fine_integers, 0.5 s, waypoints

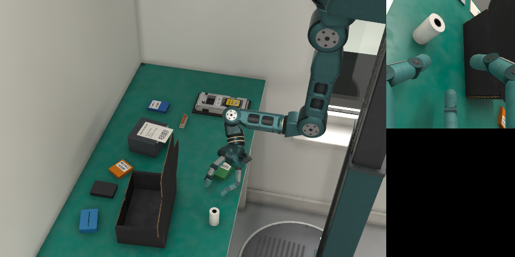R 336 214 75, 30 83 -47, 93 -15 34, 59, tips 0 -38 153, 32 19 152, -33 19 153. Base. Camera 53 1259 1340, 23 -69 -68, -95 -32 0
33554,21372,7512,-16494,-17291,-13150,5874,0,-3774,15291,3233,1867,15232,-3286,1897,15297,0,0,0

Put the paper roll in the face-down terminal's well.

29634,25045,6998,-12932,-18386,-14109,5890,0,-3840,15289,3242,1872,15226,-3300,1890,15340,3,0,3
